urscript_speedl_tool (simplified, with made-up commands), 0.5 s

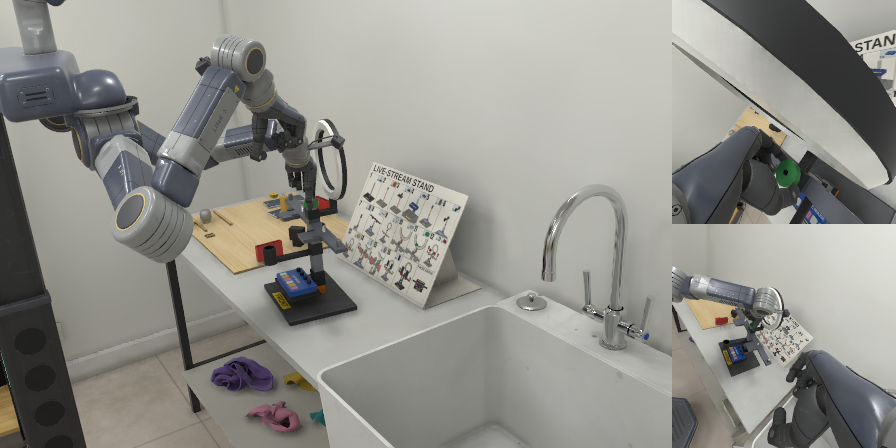R -144 336 1245, -14 98 10, 56 0 83, 23, tips 16 20 107, 17 74 107, 6 43 74, -10 40 66, -22 39 59. L -105 559 1636, 0 100 0, -6 0 -100, 20, tips 15 -22 124, 15 -71 126, 7 -43 73, -10 -41 66, -22 -39 59. Base. Camera 828, -3 36 93, 100 8 0

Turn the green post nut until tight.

right: speedl(in_tool([-0.001, 0.000, 0.000, 0.00, 0.00, 0.00]), a=5)
right: rq_move(194)
right: set_thumb([0.000, 0.000, 0.000])
right: set_index([0.000, 0.000, 0.000])
right: set_middle([0.000, 0.000, 0.000])
right: set_ring([0.000, 0.000, 0.000])
right: set_little([0.000, 0.000, 0.000])
left: speedl(in_tool([0.001, -0.002, 0.000, 0.00, 0.00, 0.76]), a=5)
left: rq_move(247)
left: set_thumb([-0.001, -0.003, 0.000])
left: set_index([0.001, 0.004, -0.001])
left: set_middle([0.000, 0.000, -0.007])
left: set_ring([0.000, 0.000, -0.008])
left: set_little([0.000, 0.000, -0.006])
set_base([0.000, 0.000, 0.000])
